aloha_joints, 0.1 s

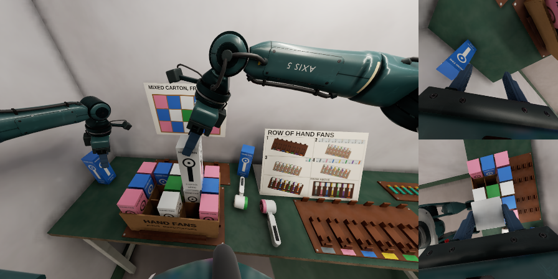R joints 109 16 -86 96 -66 73 -10, 393 81 363, -1 40 -92, 100 3 0, 55. L joints 106 62 -114 87 87 -90 -31, 474 445 200, -7 25 -97, -82 -56 -9, 64. Torso joints 420. Base. Head 5 36. Camera 117 8 577, 81 7 -59, 9 -100 0
[1.853, 1.075, -1.992, 1.525, 1.510, -1.578, -0.533, 0.59, 1.910, 0.277, -1.505, 1.679, -1.157, 1.279, -0.171, 0.50, 0.420, 0.000, 0.000, 0.000, 0.087, 0.630]

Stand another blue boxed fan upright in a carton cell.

[1.850, 1.069, -2.012, 1.460, 1.465, -1.546, -0.743, 0.59, 1.921, 0.114, -1.501, 1.515, -1.159, 1.276, -0.161, 0.47, 0.421, 0.000, 0.000, 0.000, 0.088, 0.630]
